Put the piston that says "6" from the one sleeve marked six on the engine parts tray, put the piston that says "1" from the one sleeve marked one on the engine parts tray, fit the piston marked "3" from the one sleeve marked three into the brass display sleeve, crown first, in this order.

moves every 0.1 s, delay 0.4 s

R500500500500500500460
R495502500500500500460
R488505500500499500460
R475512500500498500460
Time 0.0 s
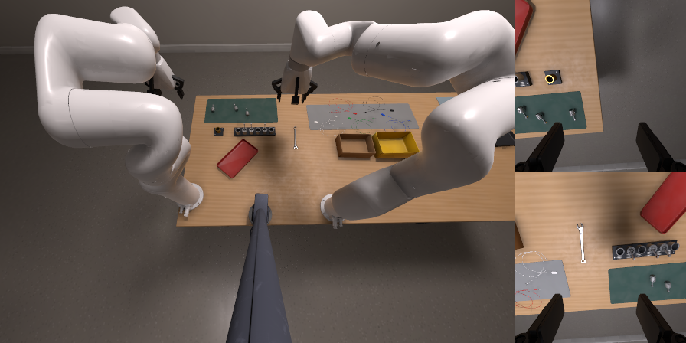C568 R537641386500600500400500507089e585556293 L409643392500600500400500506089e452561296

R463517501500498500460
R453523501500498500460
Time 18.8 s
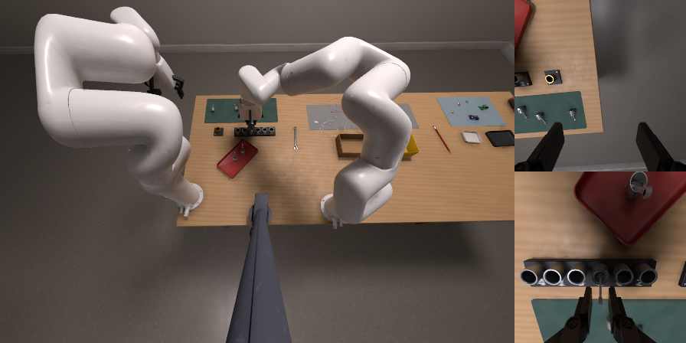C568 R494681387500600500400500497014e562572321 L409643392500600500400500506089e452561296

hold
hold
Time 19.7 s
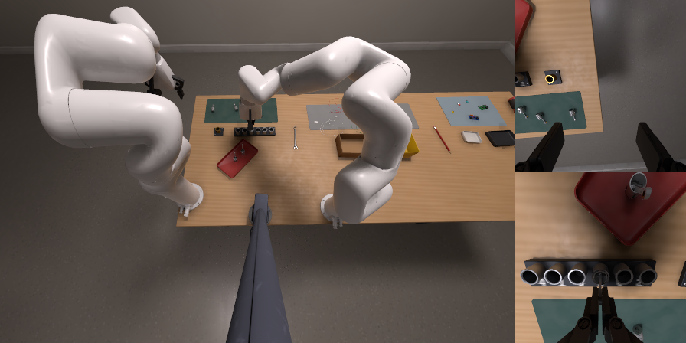C569 R494679387500600500400500497004e562571320 L409643392500600500400500506089e452561296

R489482500
R476485501e488506502
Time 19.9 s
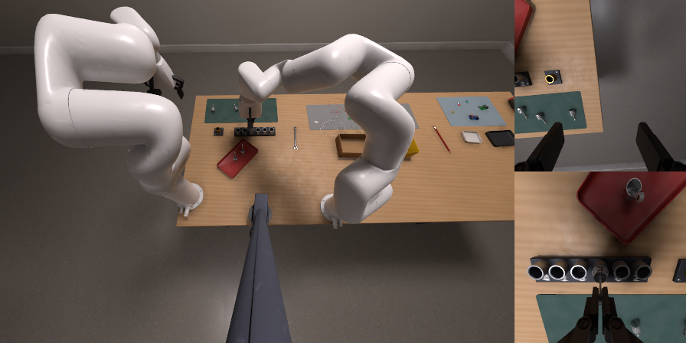C569 R494676387500600500400500497004e563570319 L409643392500600500400500506089e452561296

R461491501e479514508
R452496502e473521512
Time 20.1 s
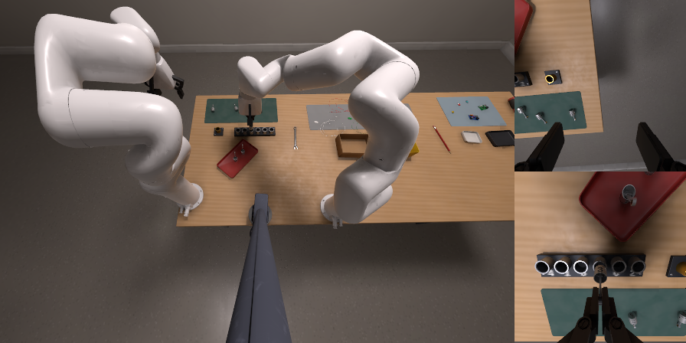C568 R494671387500600500400500497004e564569318 L409643392500600500400500506089e452561296

R448499504500500500500e470527515
R446500504
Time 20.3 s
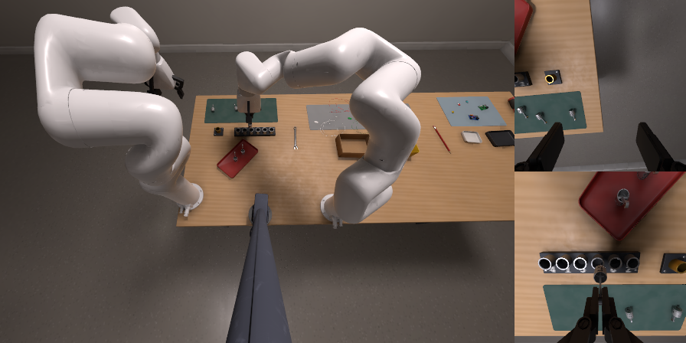C568 R490668387500600500400500497004e563570318 L409643392500600500400500506089e452561296

R446501503
R449504502
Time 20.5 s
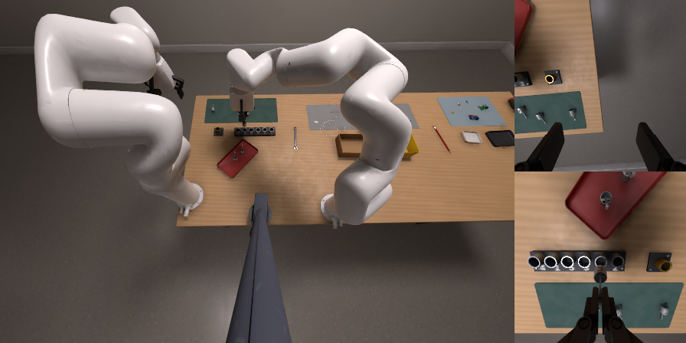C568 R481667387500600500400500497004e558574320 L409643392500600500400500506089e452561296

R456507502
R465509503
